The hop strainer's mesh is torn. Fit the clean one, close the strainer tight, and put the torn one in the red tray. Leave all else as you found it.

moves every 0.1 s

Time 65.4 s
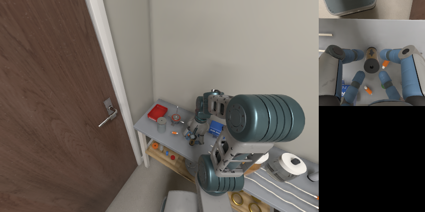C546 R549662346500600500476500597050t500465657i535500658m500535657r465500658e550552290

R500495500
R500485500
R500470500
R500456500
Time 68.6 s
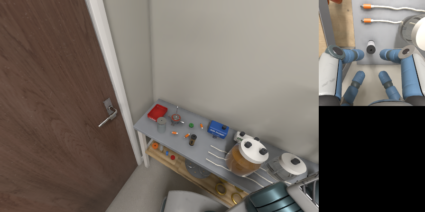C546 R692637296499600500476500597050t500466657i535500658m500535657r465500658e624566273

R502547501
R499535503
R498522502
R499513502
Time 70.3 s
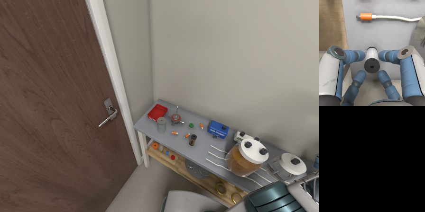C546 R693662298500600500476500597045t500468657i532500657m500532657r468500657e629571276

hold
Rt500504500i496500500m500496500r504500500
hold
Rt500504500m500496500r505500500
Rt500504500i496500500m500496500r504500500
Rt500504500i496500500m500496500r504500500
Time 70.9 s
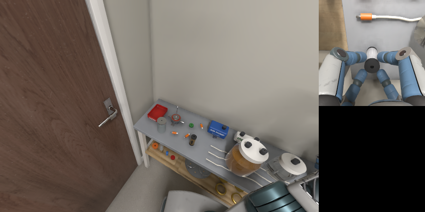C546 R693662298500600500476500597035t500473657i527500657m500527657r473500657e629571276

Rt500504500i496500500m500496500r504500500
Rt500504500i496500500m500496500r504500500
Rt500504500i496500500m500496500r504500500
Rt500499500i501500500m500498500r505500500
Rt500502498i497500498m500496498r504500498
Rt500506497i490500496m500490496r509500496
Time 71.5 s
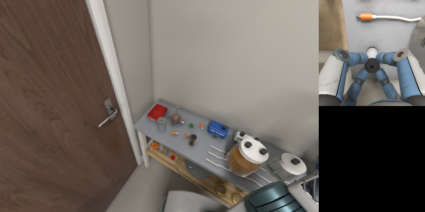C546 R693662298500600500476500597029t500476657i525500657m500524658r477500658e629571276

Rt500509496i486500494m500487494r512500494
R500498500t500507498i489500496m500490496r509500496
R499491500
R498481501
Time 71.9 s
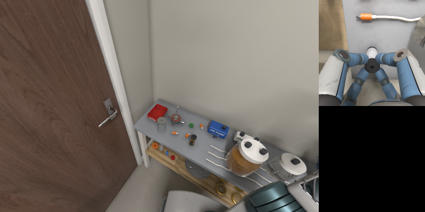C546 R693661298500600500476500597026t500478657i523500657m500523657r478500657e629570276

R495468503i489500495m500489495r510500495
R491456505t500507497
R487445508i488500495m500488495r511500495
R482440510t500508496i487500494m500487494r512500494
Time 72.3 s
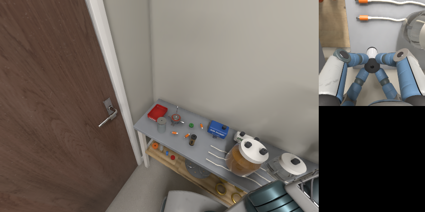C546 R690643300501600500476500597026t500478657i523500657m500523657r478500657e622565275

R474442515t500509496i486500493m500486493r513500494
R465448520
R456458525
R449470529
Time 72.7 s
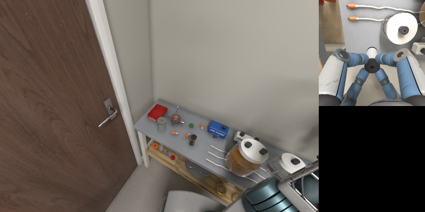C546 R678622306501600500476500597026t500478657i523500657m500523657r478500657e610558276

R444483532
R442492534
R441497534
R441500533
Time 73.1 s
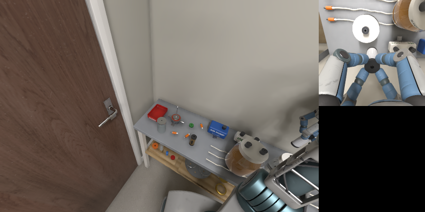C546 R651616322501600500476500597026t500478657i523500657m500523657r478500657e593554279

R441501533
R442501533
R442500534
R442500534
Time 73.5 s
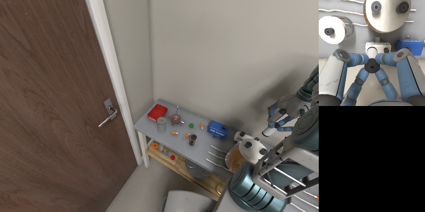C546 R626616336501600500476500597026t500478657i523500657m500523657r478500657e579552280

R442500533
R442500533
R442501533
R442501533
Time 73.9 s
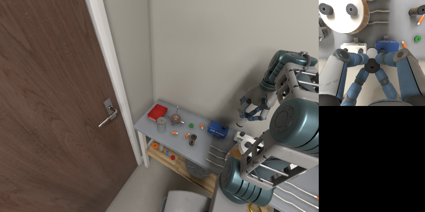C546 R601616350501600500476500597026t500478657i523500657m500523657r478500657e570552285

R443500533
R443500533
R442500534
R442501533
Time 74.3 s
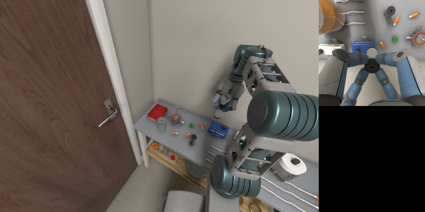C546 R576617365501600500476500597026t500478657i523500657m500523657r478500657e562553294

R442501533
R442500533
R443500533
R443501533m501486494
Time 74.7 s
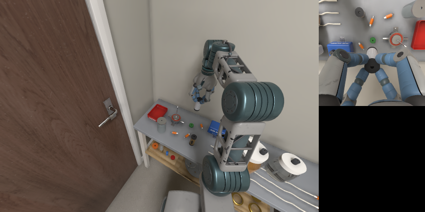C546 R554617377501600500476501597026t500478657i523500657m500523657r478500657e552556307

R446501531m501486494
R451503528m501486494
R466509520m501486494
R481514511m501486494
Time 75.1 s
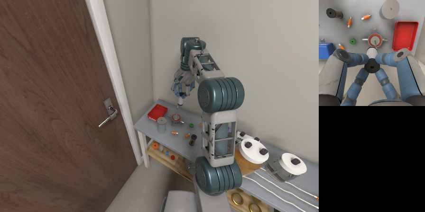C546 R531619390500600499476501597026t500478657i523500657m500523657r478500657e541562319

R493512505m501486494
R498507502m502486494
R500503501m502486494
R501501500m502486494
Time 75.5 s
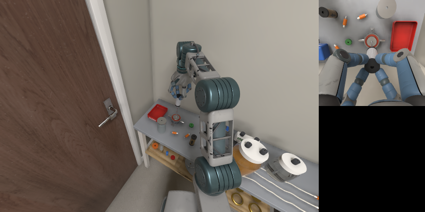C546 R528623392500600500476500597026t500478657i523500657m500523657r478500657e540562321

Rm502486494
Rm502486494
Rm502486493
Rm502486493
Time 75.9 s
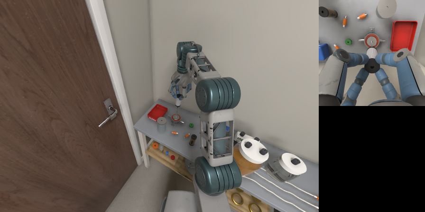C546 R529623392500600500476500597026t500478657i523500657m500523657r478500657e541562320

Rm502486493
R500502500m502486494
R500505499m502486494
R501506499m502486494
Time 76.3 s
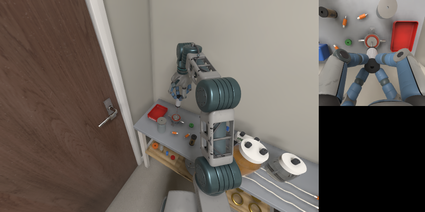C546 R529624391500600500476500597026t500478657i523500657m500523657r478500657e541562320

R501505500m502486494
R500505500m502486494
R500505500m502486493
Rm502486493
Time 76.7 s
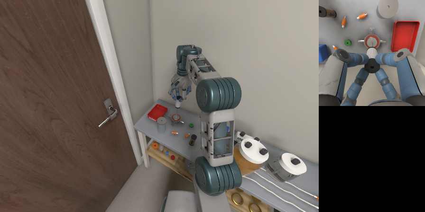C546 R529627391500600500476500597026t500478657i523500657m500523657r478500657e541562320

Ri486499494m502486493r513499494
Ri486499494m502486494r513499494
Ri486499494m502486494r513499494
R500502500m502486494r513499494
R500511500m502486493
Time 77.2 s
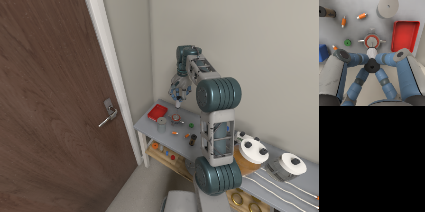C546 R529628392500600500476500597026t500478657i523500657m500523657r478500657e541562320

R500521500t500508497m502486493r513499494
R500528500i486499493m502486493
R500531500i486499493m502486493
R501525500m502486494r513499494
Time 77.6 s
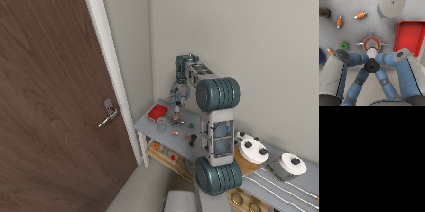C546 R529640391500600500476500597026t500478657i523500657m500522657r478500657e541563321

R501518499i486499494m502486494r513499494
R500515499i486499494m502486494r513499494
R500515500m502486493
R500518500i486499493m502486493r513499494
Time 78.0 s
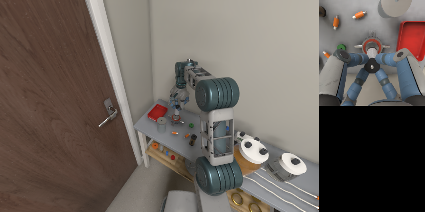C546 R529647391500600500476500597026t500478657i523500657m500523657r478500657e541564322

R500519500i486499493m502486493r513499494
R500515500i486499493m502486493r513499494
R500509500i486499494m502486494r513499494
Ri486499494m502486494r513499494
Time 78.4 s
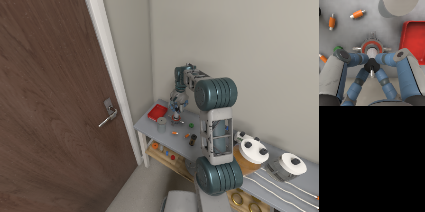C546 R529652391500600500476500597026t500478657i523500657m500522657r478500657e541565324

Ri486499494m502486494r513499494
Ri485499493m503486493r513499494
Ri485499493m503486493r513499494
Rt500506497i489499495m502490495r510499495
Rt500502499i496500499m501497499r503500499
Rt500499500i501500500m500501500r499500500
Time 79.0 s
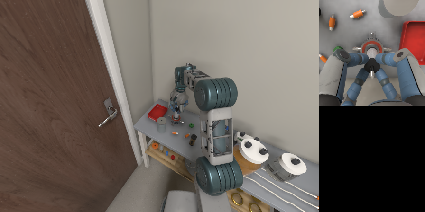C546 R529652391500600500476500597027t500478657i523500657m500523657r478500657e541565324

Rt500497500i503500500m500503500r497500500
Rt500495500i505500500m500505500r495500500
Rt500482500i518500500m500518500r482500500
Rt500479500i520500500m500520500r479500500
